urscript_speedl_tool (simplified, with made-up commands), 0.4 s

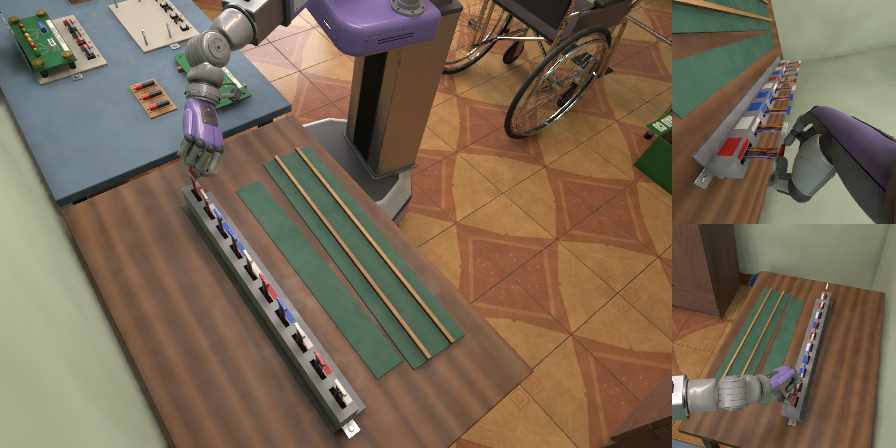R -231 678 590, -48 77 -43, 54 -13 -83, 3, tips 17 30 104, 18 65 105, 7 33 76, -8 29 68, -18 31 61. Base. Camera 1593, 6 81 58, 100 -7 0

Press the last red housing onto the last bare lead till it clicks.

speedl(in_tool([-0.003, 0.001, 0.006, 0.00, 0.00, 0.00]), a=5)
rq_move(255)
set_thumb([0.000, 0.000, 0.000])
set_index([0.000, 0.000, 0.000])
set_middle([0.000, 0.000, 0.000])
set_ring([0.000, 0.000, 0.000])
set_little([0.000, 0.000, 0.000])
set_base([0.000, 0.000, 0.000])
